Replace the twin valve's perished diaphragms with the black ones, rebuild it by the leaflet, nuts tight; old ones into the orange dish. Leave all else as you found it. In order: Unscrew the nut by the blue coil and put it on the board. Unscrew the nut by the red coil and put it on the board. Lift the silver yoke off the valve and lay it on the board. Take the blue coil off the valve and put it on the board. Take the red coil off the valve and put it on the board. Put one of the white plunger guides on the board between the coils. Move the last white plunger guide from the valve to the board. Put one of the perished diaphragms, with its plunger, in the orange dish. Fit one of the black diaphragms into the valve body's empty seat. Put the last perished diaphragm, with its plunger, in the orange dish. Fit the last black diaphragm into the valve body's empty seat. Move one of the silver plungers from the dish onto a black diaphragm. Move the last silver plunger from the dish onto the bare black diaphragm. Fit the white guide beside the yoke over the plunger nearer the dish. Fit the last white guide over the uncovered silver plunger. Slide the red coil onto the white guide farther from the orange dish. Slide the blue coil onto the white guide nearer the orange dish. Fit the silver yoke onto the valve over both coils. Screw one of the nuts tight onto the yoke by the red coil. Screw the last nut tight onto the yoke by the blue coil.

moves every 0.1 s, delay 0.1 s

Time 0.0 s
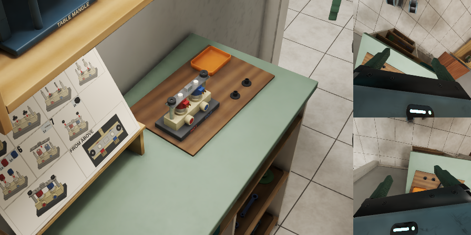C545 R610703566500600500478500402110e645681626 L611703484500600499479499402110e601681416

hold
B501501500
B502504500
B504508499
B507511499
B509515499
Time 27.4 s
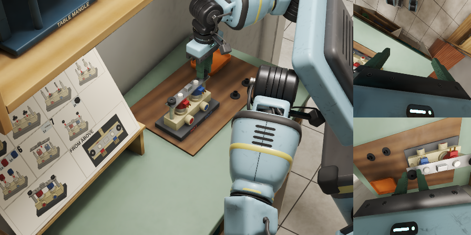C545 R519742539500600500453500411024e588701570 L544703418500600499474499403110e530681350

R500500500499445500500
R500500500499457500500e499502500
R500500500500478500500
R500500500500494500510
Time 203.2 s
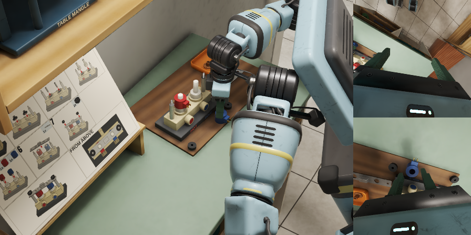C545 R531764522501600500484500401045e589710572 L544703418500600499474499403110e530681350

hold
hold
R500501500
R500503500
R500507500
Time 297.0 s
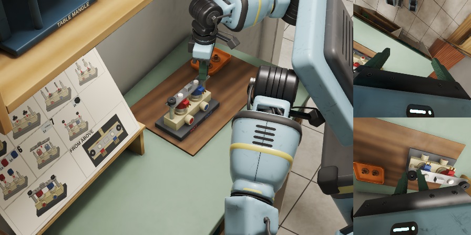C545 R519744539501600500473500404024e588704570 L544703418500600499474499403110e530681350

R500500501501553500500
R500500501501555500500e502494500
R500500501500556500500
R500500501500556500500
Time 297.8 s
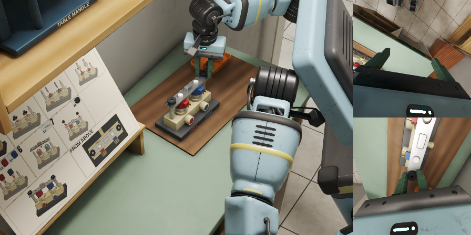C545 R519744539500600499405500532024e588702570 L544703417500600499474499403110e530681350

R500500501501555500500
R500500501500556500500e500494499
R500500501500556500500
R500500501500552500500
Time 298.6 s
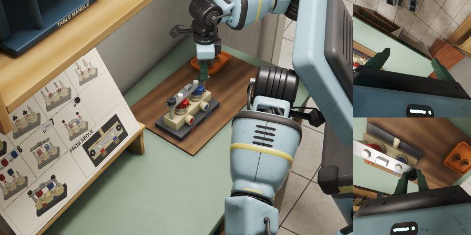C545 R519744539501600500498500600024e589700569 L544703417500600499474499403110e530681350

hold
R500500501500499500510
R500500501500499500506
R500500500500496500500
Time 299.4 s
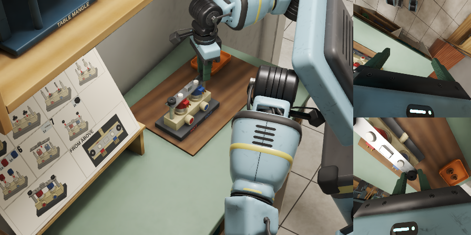C545 R519744540501600500455500589030e589700570 L544703418500600499474499403110e530681350

R500500500500445500500
R500500500500444500500e500500500
R500500500499444500500
R500500500499445500500
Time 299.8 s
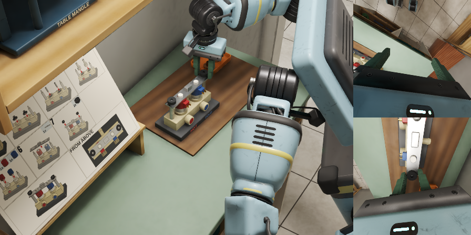C545 R519744540500600500404500527030e588701570 L544703418500600499474499403110e530681350

R500500500500445500500
R500500500500445500500
R500500500500444500500e500500500
R500500500500444500500
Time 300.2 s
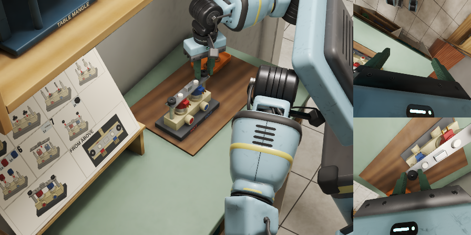C545 R520744540501600500415501447030e588703570 L544703418500600499474499403110e530681350

R500499500500444500500
R500500500500448500500
R500500500500468500500
R500500500500489500500
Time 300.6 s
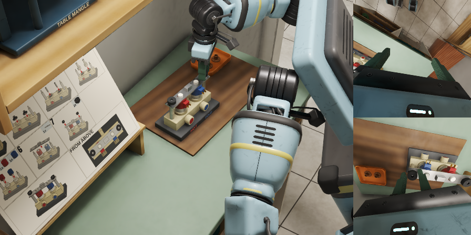C545 R519743540501600500476500403030e588704570 L544703418500600499474499403110e530681350

R500500500
R500500500500500500489
hold
hold
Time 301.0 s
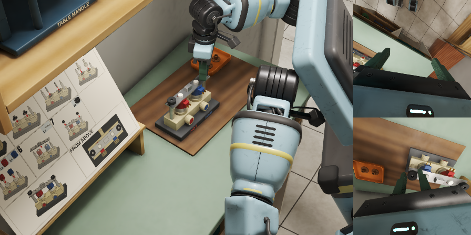C545 R519743540501600500480500402024e588705570 L544703418500600499474499403110e530681350

hold
R500500500500504500500
R500500500500523500500
R500500500500544500500e502495500
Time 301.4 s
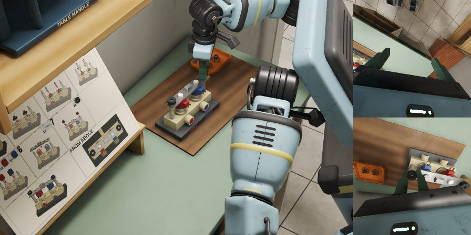C545 R519743539501600500474500403023e588705570 L544703417500600499474499403110e530681350

R500500500500554500500
R500500501500555500500
R500500501500556500500
R500500501500556500500e501496500
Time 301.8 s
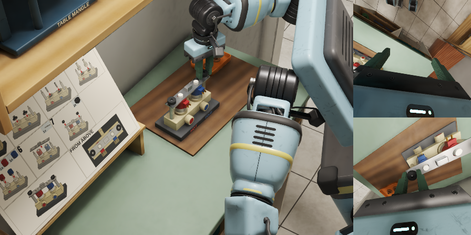C545 R519744539501600500413500450023e588703570 L544703417500600499474499403110e530681350

R500500501500556500500
R500500501501556500500
R500500500501556499500e501494499
R500500500500556500500
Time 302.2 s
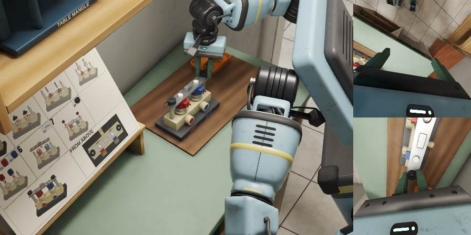C545 R519744540500600500405500531023e588702570 L544703418500600499474499403110e530681350

R500500500500556500500
R500501500500555500500
R500501500500556500500
R500501500500552499500e501495499
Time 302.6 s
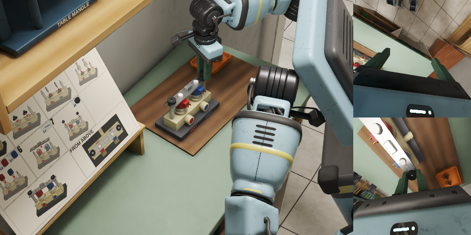C545 R520744540500600500460500592023e589701570 L544703418500600499474499403110e530681350

R500501500500532499500
R500500500500511500510
R500500500500502500507
hold
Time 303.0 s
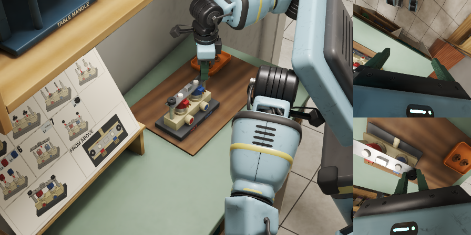C545 R520744540500600500498500600031e589699570 L544703418500600499474499403110e530681350

R500500500
R500500500500496500500
R500500500500476500500
R500500500500455500500
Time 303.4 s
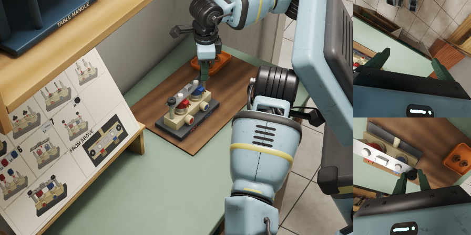C545 R520744540500600500492500600030e589699570 L544703418500600499474499403110e530681350

R500500500500446500500
R500500500500445500500e499502500
R500500500500445500500
R499500500500444500500
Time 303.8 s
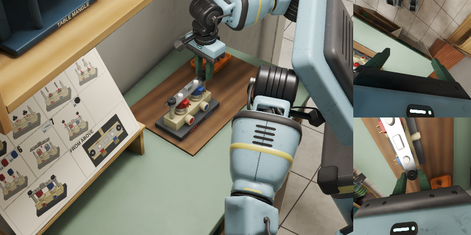C545 R520744540500600500423500564030e589701570 L544703418500600499474499403110e530681350

R500501500500444500500
R500500500500445500500e500500500
R500500500499445500500
R500500500499444500500
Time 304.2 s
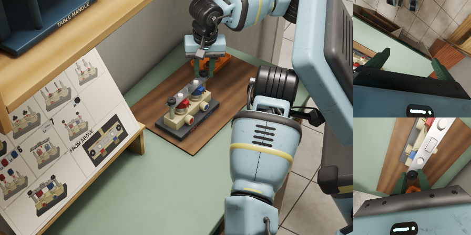C545 R519744539500600500403500476030e588702570 L544703418500600499474499403110e530681350

R500500500500444500500
R500500500500444500500
R500500500500445500500e500501500
R500500500500448500500
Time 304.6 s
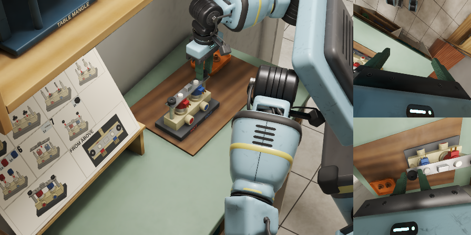C545 R520744540501600500444500417030e588704570 L544703418500600499474499403110e530681350

R500500500500467500500
R500500500500488500500
hold
R500500500500500500489
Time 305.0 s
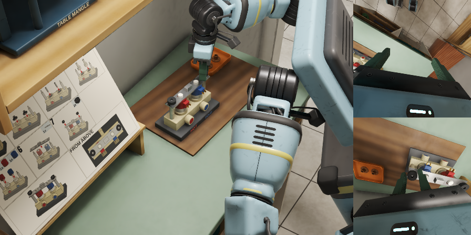C545 R519744540501600500481500402030e588705570 L544703418500600499474499403110e530681350

hold
hold
hold
R500500500500504500500
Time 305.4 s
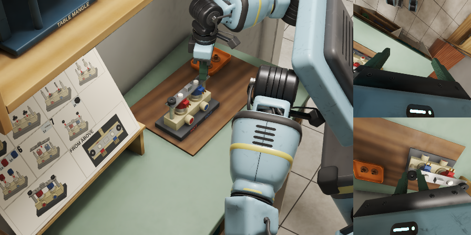C545 R519744539500600500481500402023e588705570 L544703417500600499474499403110e530681350

R500500500500524500500
R500500500500544500500e501497500
R500500500500554500500
R500500501500555500500
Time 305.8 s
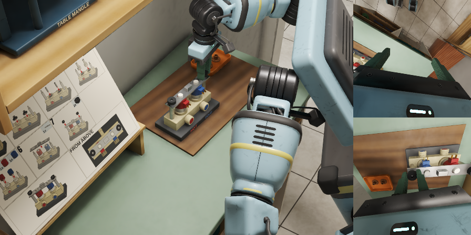C545 R519744539500600500432500426023e588704570 L544703418500600499474499403110e530681350

R500500501500556500500e502494500
R500500501500556499500
R500500501500556499500
R500500501501556500500
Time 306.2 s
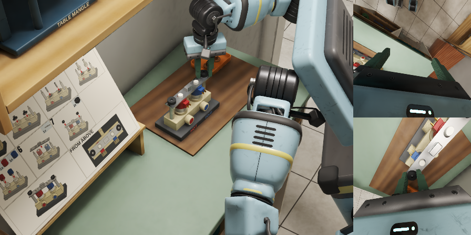C545 R519744539500600499400500501023e588702570 L544703417500600499474499403110e530681350

R500501501501555500500
R500501501500555500500e502495500
R500501501500556500500
R500501501500556499500
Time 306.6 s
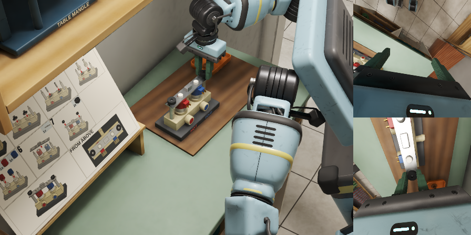C545 R519744539500600500426500567023e589701570 L544703417500600499474499403110e530681350

R500501501500556499500
R500501501501552499500
R500501501501532500500e501494499
R500501501500512500500
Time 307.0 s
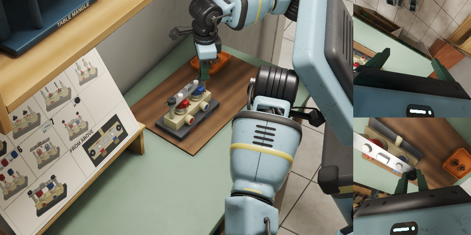C545 R519744539501600500494500600023e589700570 L544703417500600499474499403110e530681350

R500501501500502500500
hold
R500501500500500500510
R500501500500500500506
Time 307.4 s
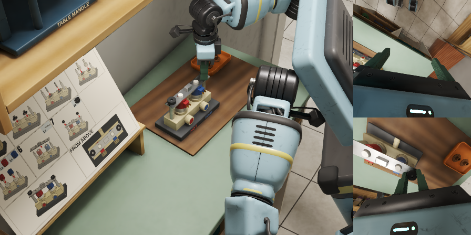C545 R519744539500600500498500600023e589699569 L544703417500600499474499403110e530681350

hold
hold
R500499500500496500500
R500499500500479500500
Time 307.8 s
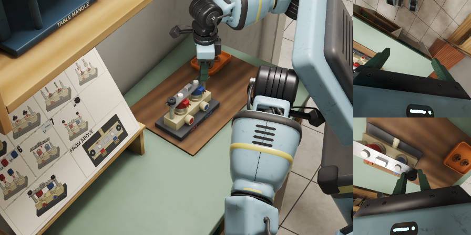C545 R519744540501600500496500600029e589699569 L544703418500600499474499403110e530681350

R500500500500461500500
R500500500500452500500
R500500500500451500500
R500500500500450500500
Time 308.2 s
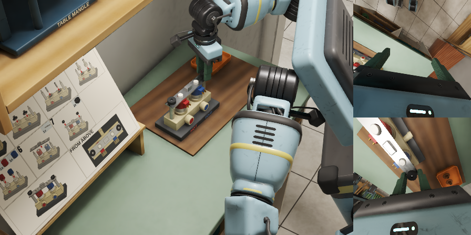C545 R519744540501600500444500583029e589701570 L544703418500600499474499403110e530681350

R500500500500450500500e500500500
R500500500499450500500
R500500500499451500500
R500501500500451500500
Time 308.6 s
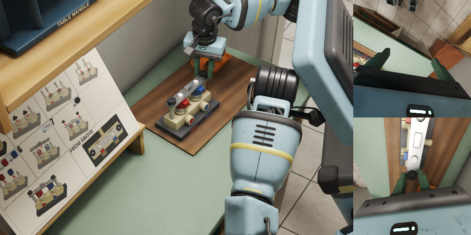C545 R519744540501600500403501523029e588701570 L544703418500600499474499403110e530681350

R500500500500450500500
R500500500500450500500e500501500
R500500500500451500500
R500499500500450500500
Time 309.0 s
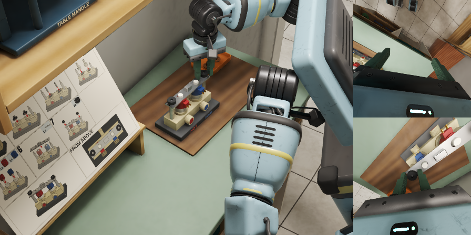C545 R519744540501600500413501451029e588703570 L544703418500600499474499403110e530681350

R500500500499451500500
R500500500499450500500e499502500
R500500500500451500500
R500500500500451501500
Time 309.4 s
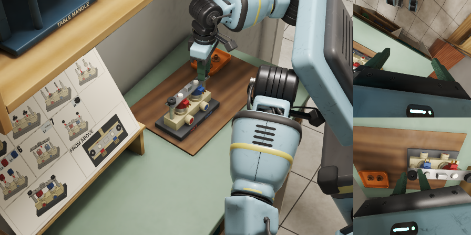C545 R519744540501600500470500405029e588704570 L544703418500600499474499403110e530681350

R500501500500454500500e500501500
R500500500500471500500
R500500500500490500500
R500500500500498500500
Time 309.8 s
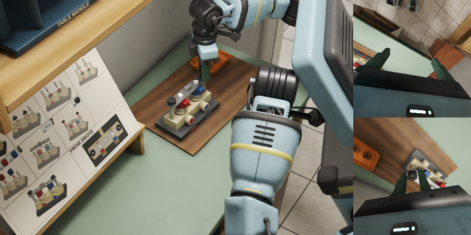C545 R519744540500600500522500402029e588705570 L544703418500600499474499403110e530681350

R500500500500500500485
hold
hold
hold
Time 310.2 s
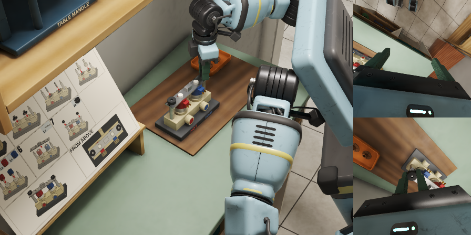C545 R520744540501600500523500403022e588705570 L544703418500600499474499403110e530681350

R500500500500504500500
R500500500500521500490
R500500500500539500500
R500500500500548500500
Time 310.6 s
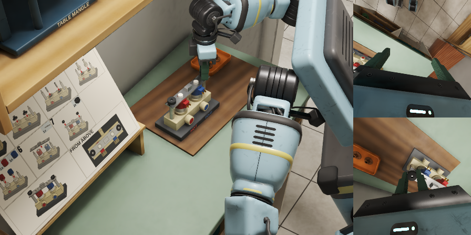C545 R520744539501600500502500400022e588705570 L544703418500600499474499403110e530681350

R500500500500549500500e501496500
R500500501500549500500
R500500501500550500500
R500500501500550500500
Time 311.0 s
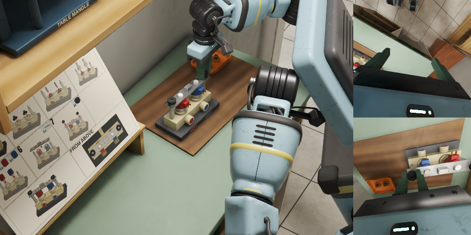C545 R519744539500600500434500425022e588704570 L544703417500600499474499403110e530681350

R500500501500550499500e500495499
R500500501500549499500
R500500501501548500500
R500500501501536499500
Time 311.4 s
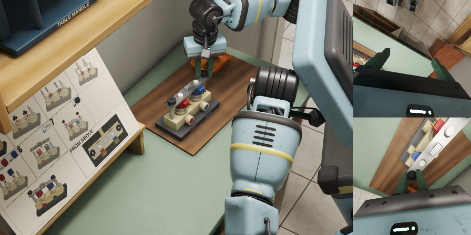C545 R519744539500600499401500489022e588703570 L544703417500600499474499403110e530681350

R500500501501523499500
R500500501500518500500
R500500501500517500500
R500500501500517500500
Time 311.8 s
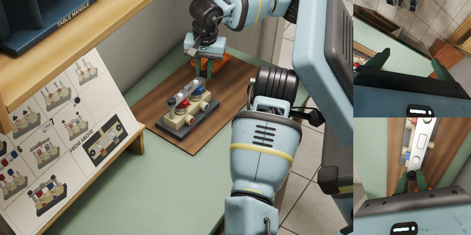C545 R519744539500600500403500525022e588703570 L544703417500600499474499403110e530681350

R500500501500516499500e500496499
R500500501500513499500
R500500501501509500500
R500500501501507500500
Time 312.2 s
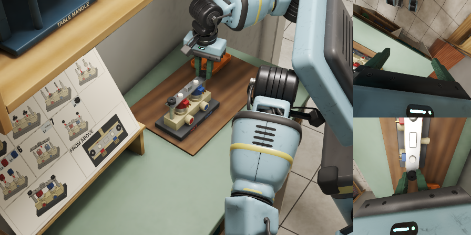C545 R519744539500600500410500544022e588702570 L544703417500600499474499403110e530681350

R500500501500506500500
R500500501500506500500
R500500501500507500500
R500500501500507500500
